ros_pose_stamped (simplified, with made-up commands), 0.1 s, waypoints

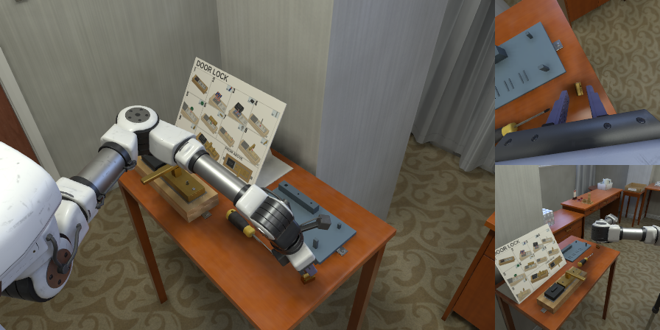R 624 -334 73, 33 -25 -91, -58 -81 1, 34. Base. Camera 79 -504 865, 65 38 -65, 48 -88 -4
pose: {position: {x: 0.6239, y: -0.3340, z: 0.0732}, orientation: {x: 0.931, y: -0.299, z: 0.197, w: 0.069}}
gripper: {position: 0.0337}
base: {forward: 0.0000, left: 0.0000, turn_left: 0.000}

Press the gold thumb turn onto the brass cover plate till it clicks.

pose: {position: {x: 0.6255, y: -0.3347, z: 0.0682}, orientation: {x: 0.932, y: -0.296, z: 0.199, w: 0.064}}
base: {forward: 0.0000, left: 0.0002, turn_left: 0.000}
